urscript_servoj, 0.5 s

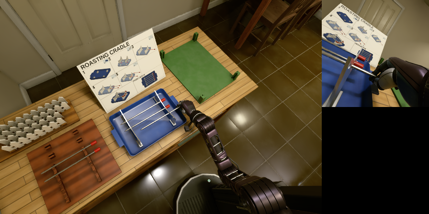R joints -13 6 86 117 14 -55 16, 100 -624 842, 24 -45 -86, -2 -89 46, 0, tips 12 42 101, 20 40 104, 3 41 105, -8 37 47, -18 35 42. Torso joints 622. Base. Camera 375 -308 1695, -20 -37 -91, -94 35 6
servoj([-0.2300, 0.1116, 1.4952, 2.0397, 0.2475, -0.9630, 0.2718])
rq_move(255)
set_thumb([0.012, 0.042, 0.101])
set_index([0.020, 0.040, 0.104])
set_middle([0.003, 0.041, 0.105])
set_ring([-0.008, 0.037, 0.047])
set_little([-0.018, 0.035, 0.042])
set_torso([0.622])
set_base([0.000, 0.000, 0.0000])

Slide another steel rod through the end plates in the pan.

servoj([-0.1823, 0.1085, 1.4632, 2.0569, 0.1984, -0.9864, 0.2896])
set_thumb([0.019, 0.070, 0.082])
set_index([0.015, 0.023, 0.094])
set_middle([0.003, 0.030, 0.099])
set_ring([-0.008, 0.037, 0.048])
set_base([0.000, 0.000, 0.0001])
